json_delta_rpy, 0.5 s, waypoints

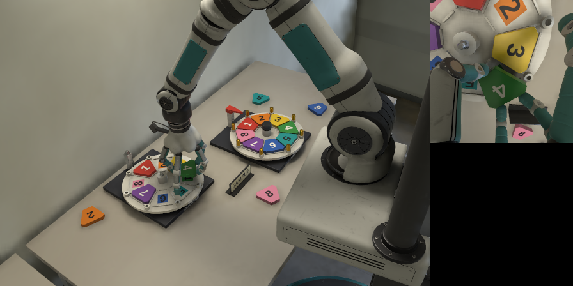R 520 -8 83, -2 -2 -100, -84 -54 3, 59, tips 0 -42 146, 103 -33 134, 21 29 146, -21 29 146, -101 -33 135. Base. Camera -21 733 912, 40 -66 -63, -89 -46 -7

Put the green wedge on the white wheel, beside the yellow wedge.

{"arm": {"position": {"x": 0.5, "y": 0.6, "z": -23.4}, "rotation": {"roll": -1.1, "pitch": 1.9, "yaw": 0.0}, "grip": 0.27, "thumb": {"thumb_x": 0.0, "thumb_y": 4.5, "thumb_z": -1.1}, "index": {"index_x": -0.1, "index_y": 0.0, "index_z": 0.1}, "middle": {"middle_x": -1.0, "middle_y": -2.4, "middle_z": -0.8}, "ring": {"ring_x": 1.0, "ring_y": -2.4, "ring_z": -0.8}, "little": {"little_x": -0.3, "little_y": -0.2, "little_z": -0.2}}}
